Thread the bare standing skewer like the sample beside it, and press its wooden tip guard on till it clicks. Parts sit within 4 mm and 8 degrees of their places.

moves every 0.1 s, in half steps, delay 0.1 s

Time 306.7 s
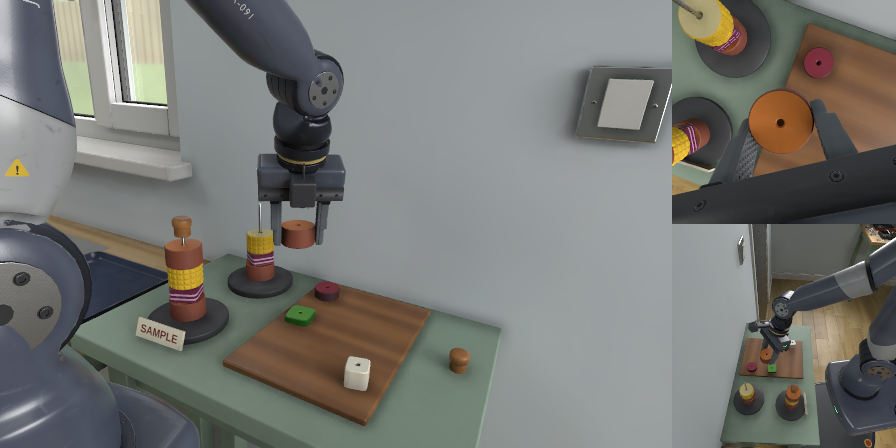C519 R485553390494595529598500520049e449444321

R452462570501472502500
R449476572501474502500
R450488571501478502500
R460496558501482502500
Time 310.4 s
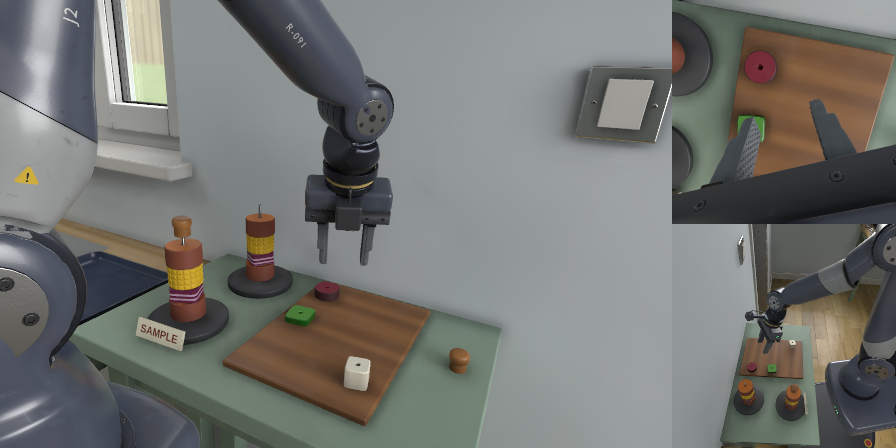C519 R506561385500595530600500498048e459447327

R580514443499536498500
R574512448499536498500
R566514454499536498500
R560516457500534500500
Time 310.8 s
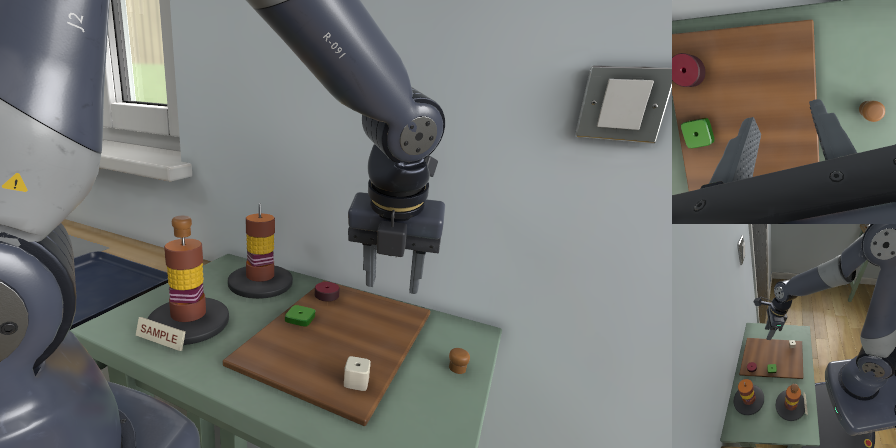C519 R522564373508595529596500471048e466448326

R554516459500528500500
R560522457499516498500
R563528454
R554528459
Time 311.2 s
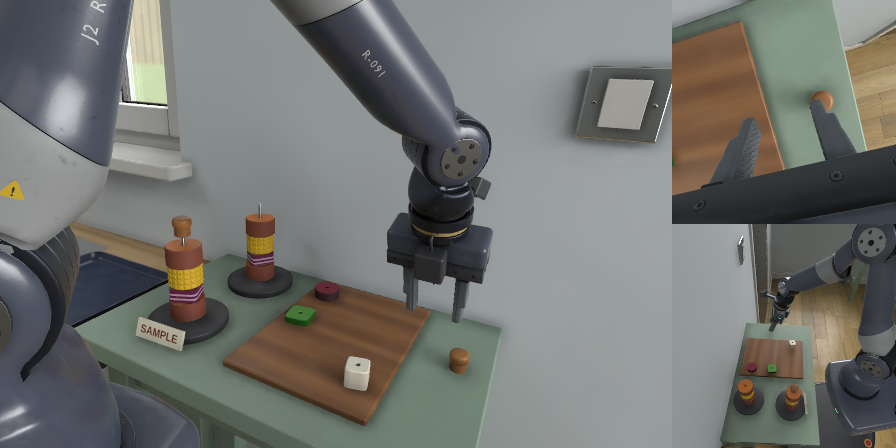C519 R535569364513596527590500456048e474451325

R538522470
R520512486
R506504495
hold
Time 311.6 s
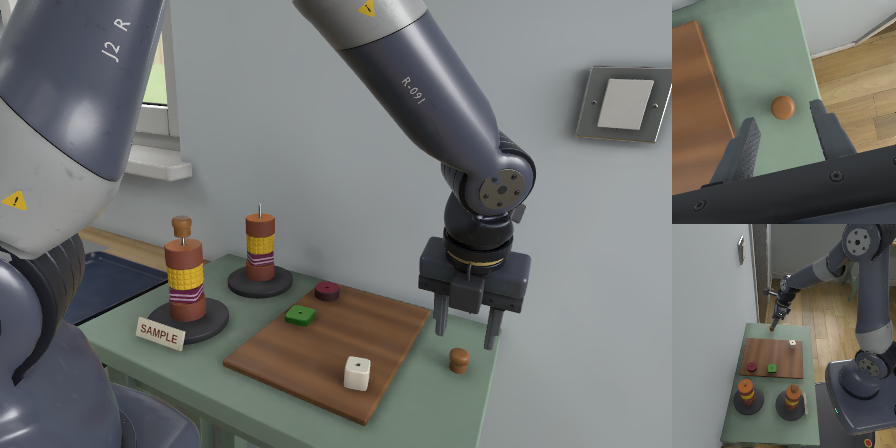C519 R542573359513596527590500456048e482454324

hold
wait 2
R497498503
hold
hold
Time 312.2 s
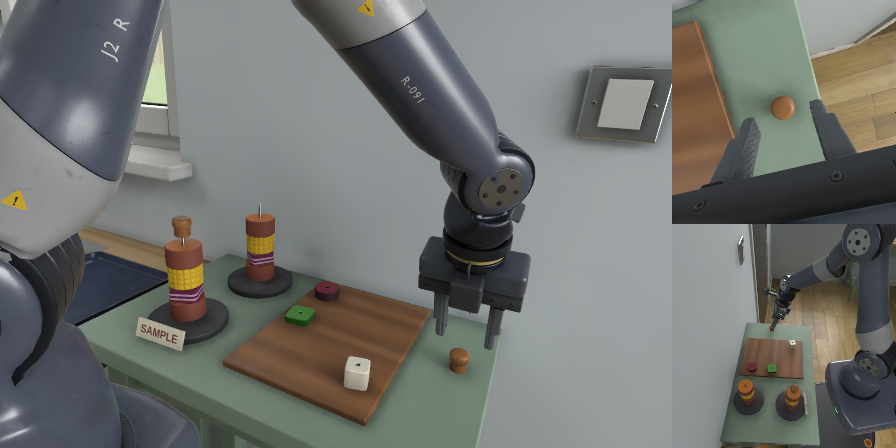C519 R542573359513596526590500456048e481454324

hold
R498516501500504500500
R498532504500508500490
R497542505500508500500
R498544504
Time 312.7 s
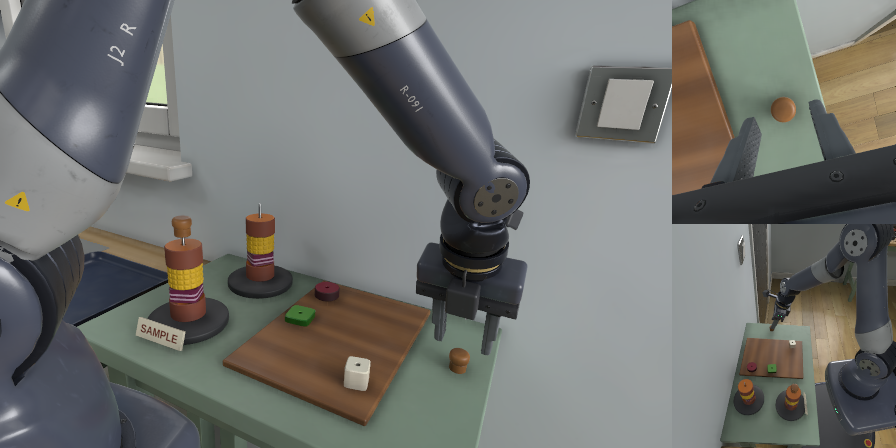C519 R542577360514596526588500452039e485457326

R500540503500502500500
R501532502
R500516500
R500504500
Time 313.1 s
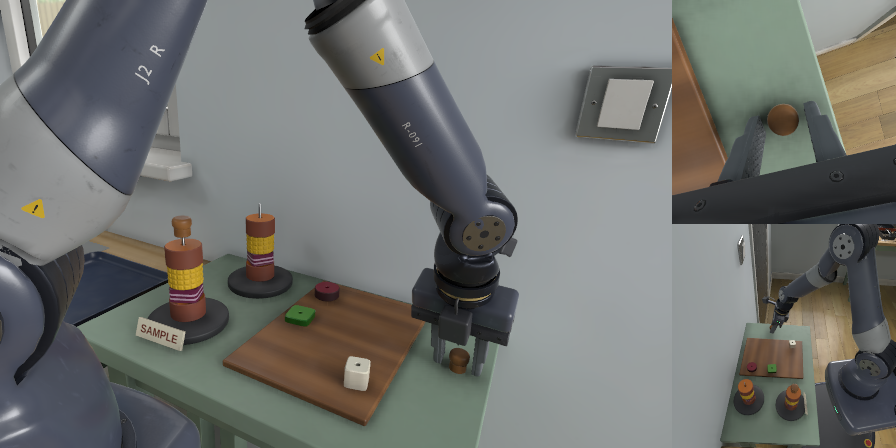C519 R542585360514596526587500451038e489460328

hold
R500498500500500500478
hold
hold
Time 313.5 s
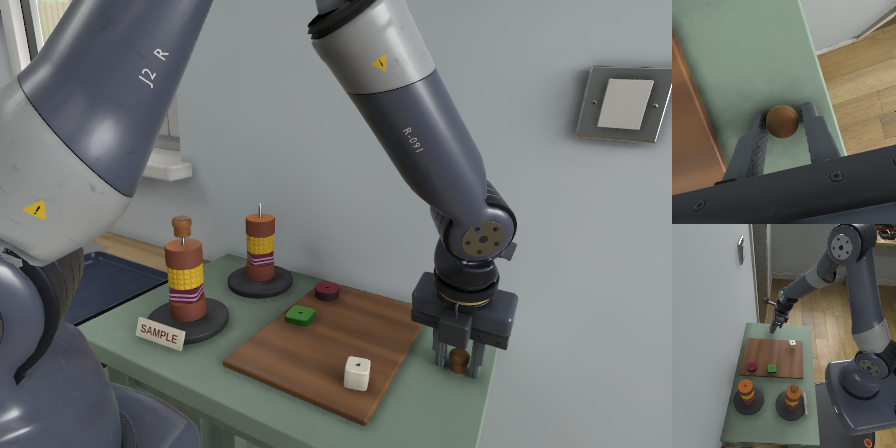C519 R542585361514596526587500451029e489460328

R497500500
hold
hold
hold
R493480498
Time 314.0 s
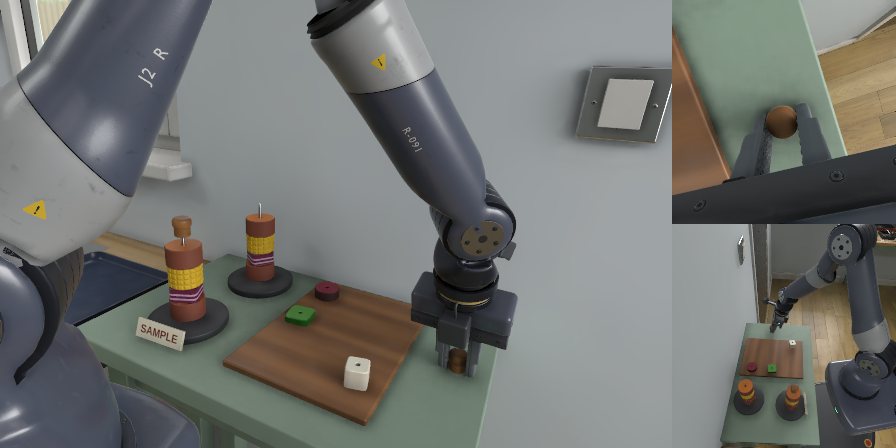C519 R542585361514596526587500451024e489460328

R484458500500498500500
R466448513500490500500
R451450529500482500500
R437448540500474500500
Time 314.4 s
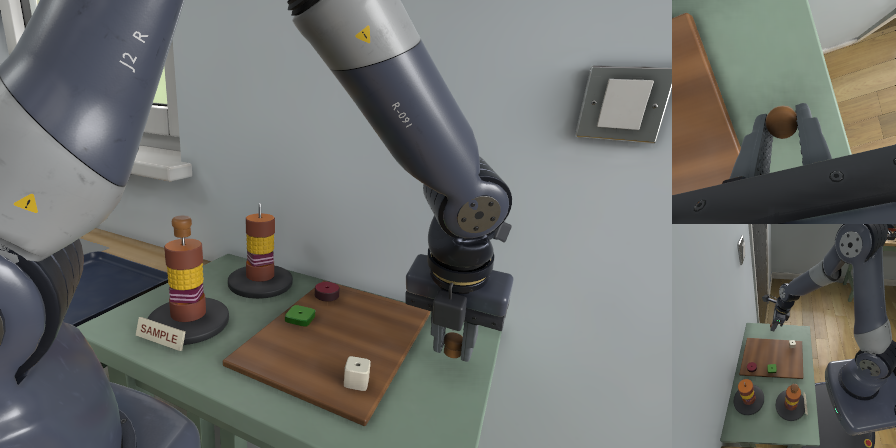C519 R539578362514596526589500454024e483456327

R431446548500470500500
R428444551501468502500
R426444552501468502500
R425446551501468502500
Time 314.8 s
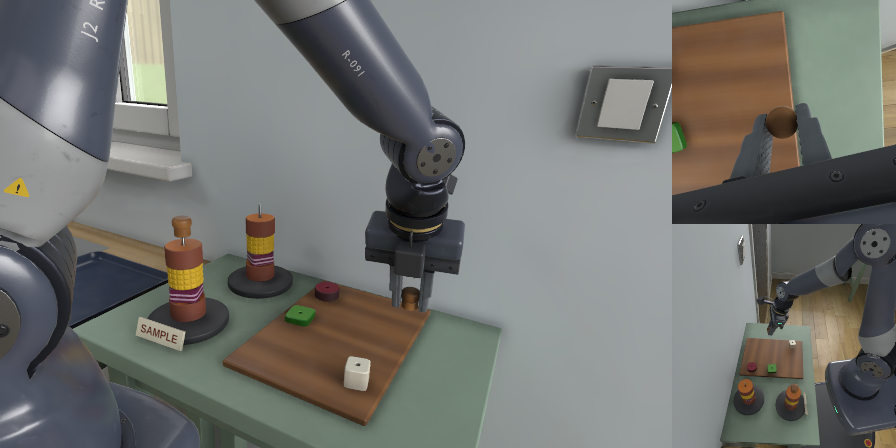C519 R524567371508596528596499473024e469449326

R425446551498470501500
R426444552500468500500
R428446551501468502500
R429452550501468502500
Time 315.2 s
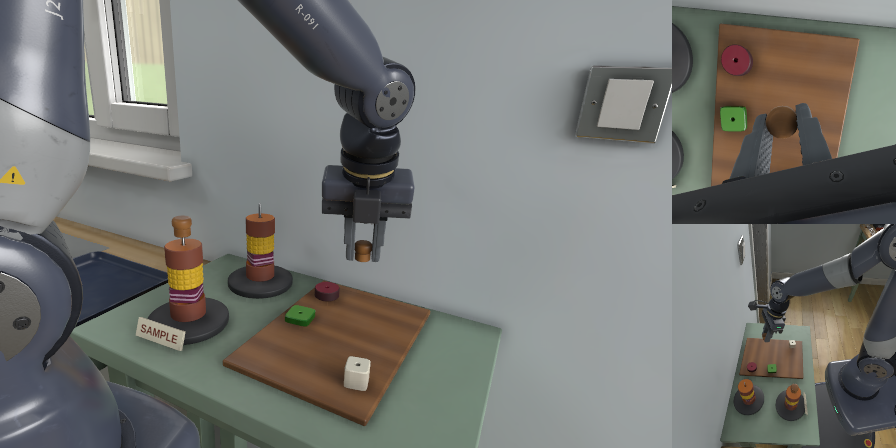C519 R508555382502596529600499497024e457446323

R431458548501468502500
R429464552501468502500
R429472555501472502500
R425482563500474500500
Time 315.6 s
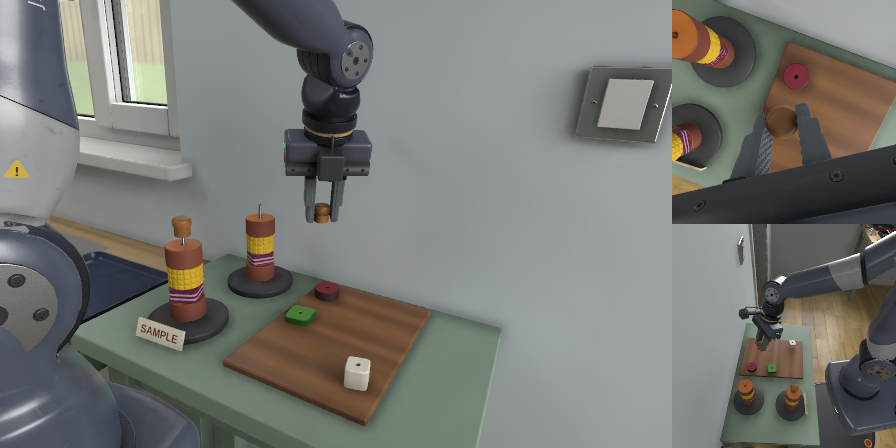C519 R493546393494596529598500520024e451444322

R424490565500474500500
R424498565501474502500
R433504560501476502500
R446506548501480502500
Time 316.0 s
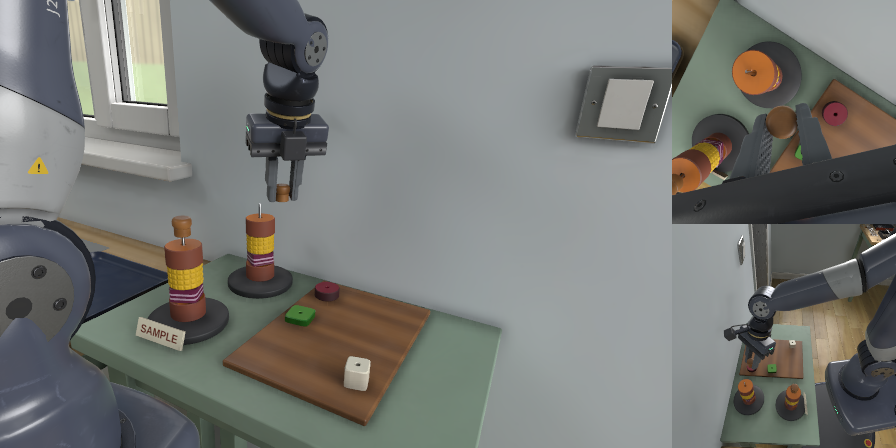C519 R476543407489596527592499539024e449445326

R463502534501486502500
R482500516
R494500505500498500500
hold
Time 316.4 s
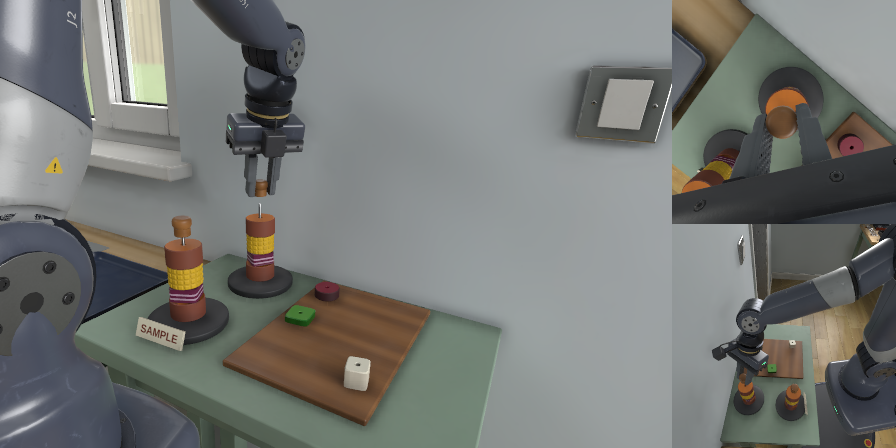C519 R468544415486596526587500549024e449446332

hold
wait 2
R503500497
R505500496
hold
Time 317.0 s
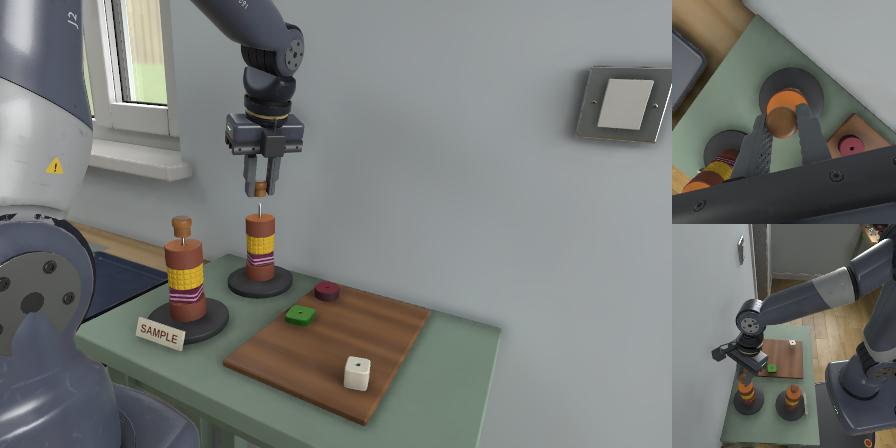C519 R468544415486596525587500549024e449446332

hold
hold
R499504498
R499510498
R500516500
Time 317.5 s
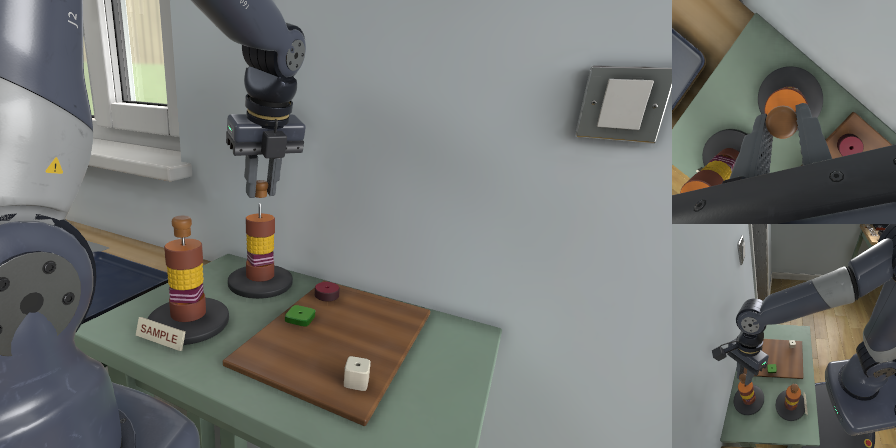C519 R468545414486596525587500549024e449446332

R500520500
R499520498
R499516498
R500518500
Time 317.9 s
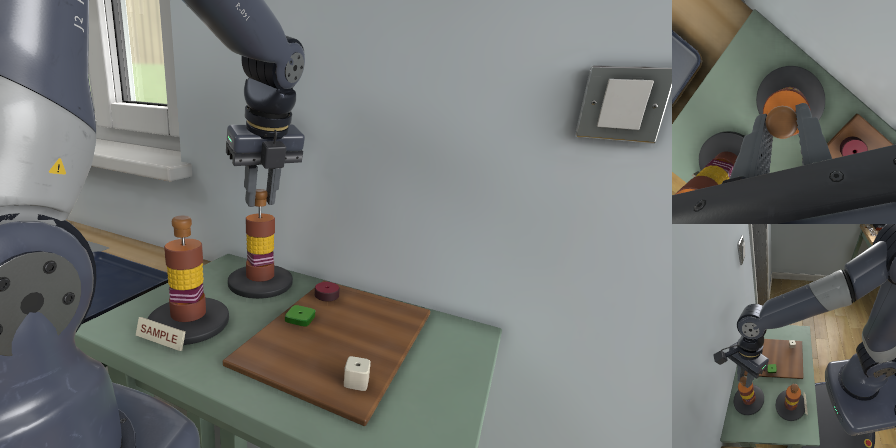C519 R468549414486596525587500549024e450447334

R500518500
R500514500
hold
hold
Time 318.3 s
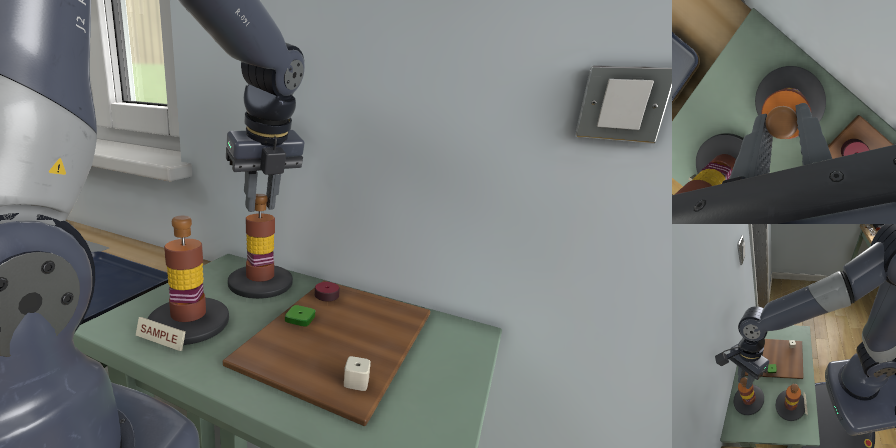C519 R468550414486595526587499549024e450447335

R500504500
R502496499
R502494499
hold
hold
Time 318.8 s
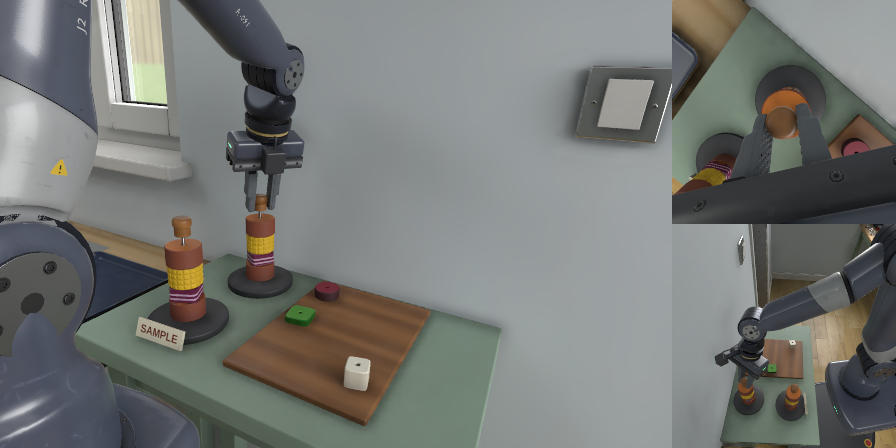C519 R468550414486596525587500549024e450447335

R500494500501500502520
hold
hold
hold
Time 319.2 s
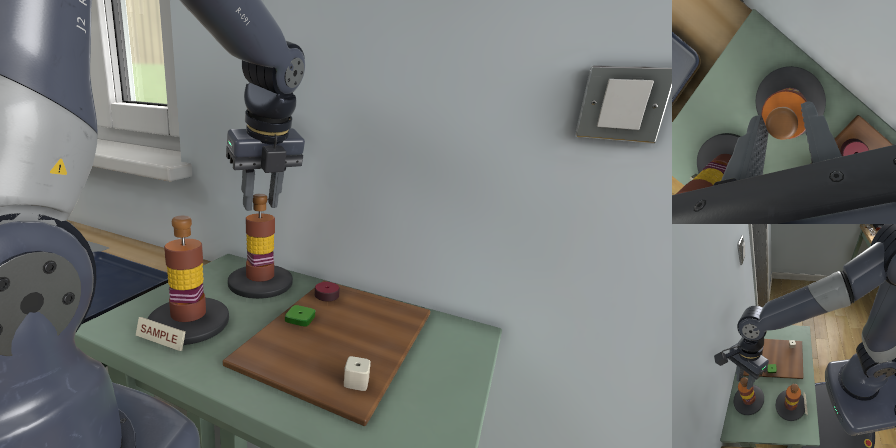C519 R468550415486596526587500549038e450447334

hold
hold
R502488496
R504464492
R512438480500500500536
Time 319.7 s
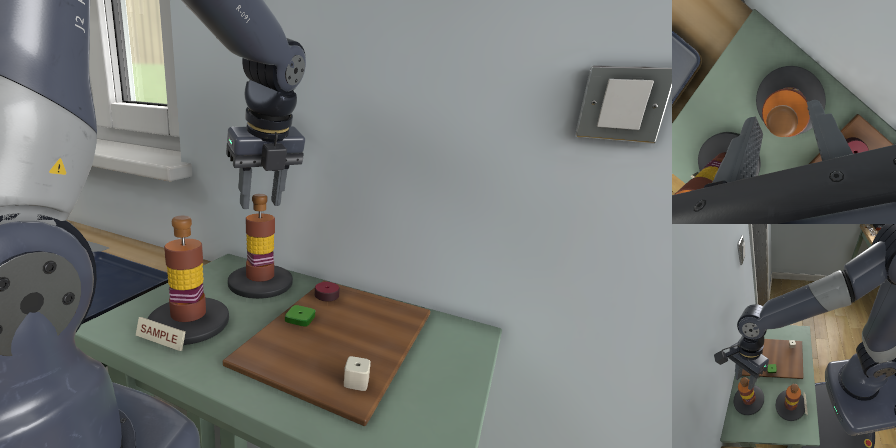C519 R468548414485596526587500549044e450447334

R520418465
R528414450
R533422437
R535436439
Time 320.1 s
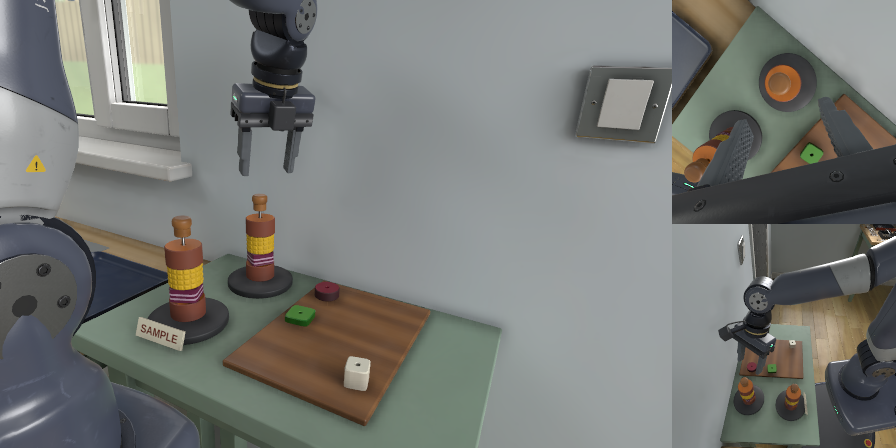C519 R474529404485595526587500549072e445443319

R527452451
R517472470
R508488488
hold
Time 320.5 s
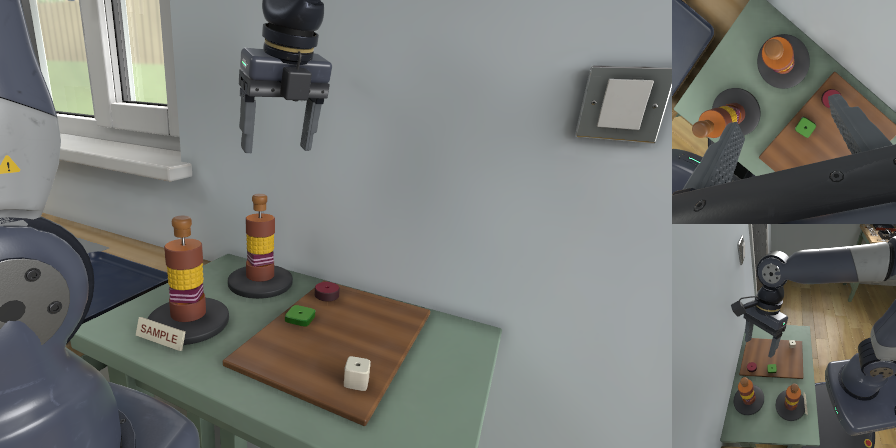C519 R477522397485595526587500549080e443443314

hold
hold
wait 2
R498500501
hold
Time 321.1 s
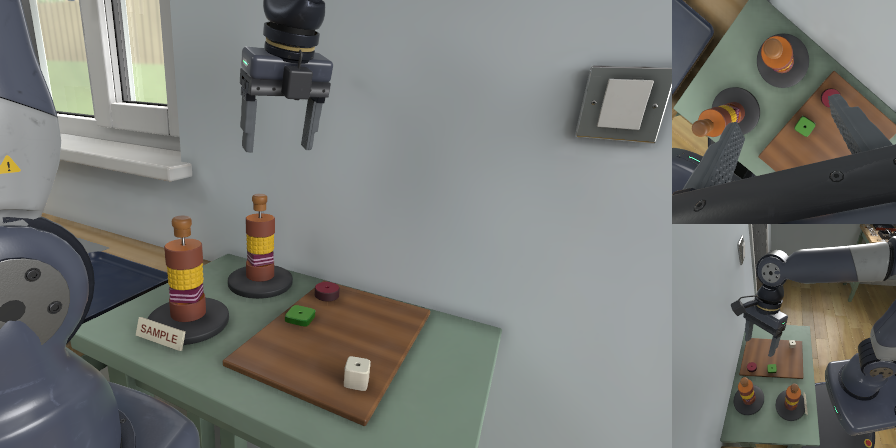C519 R478522397485596526587500549080e443443314

R500500500
hold
hold
hold
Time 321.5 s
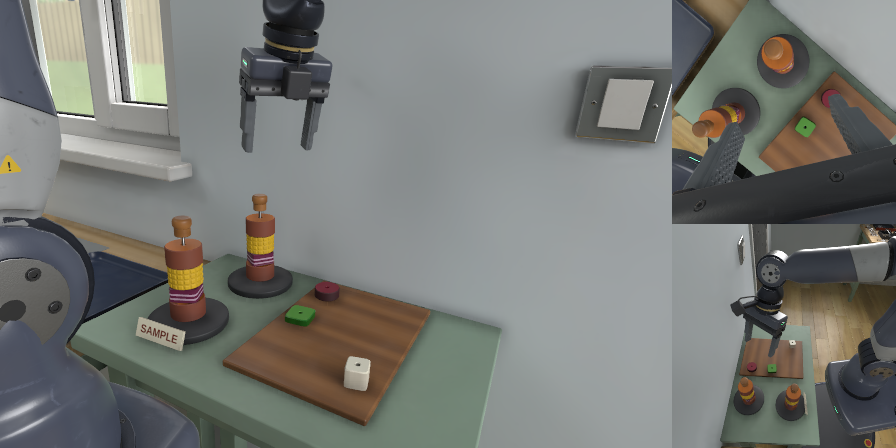C519 R477522397485596526587500549080e443443314

hold
hold
hold
hold
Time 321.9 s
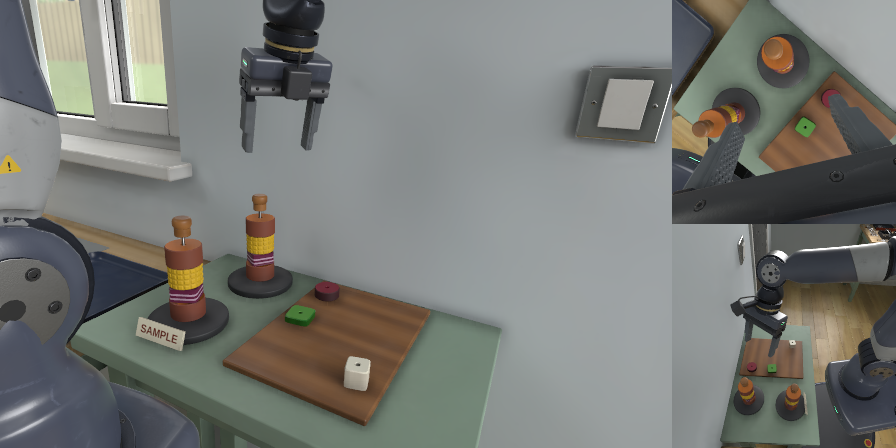C519 R477522397485596526587500549080e443443314

done
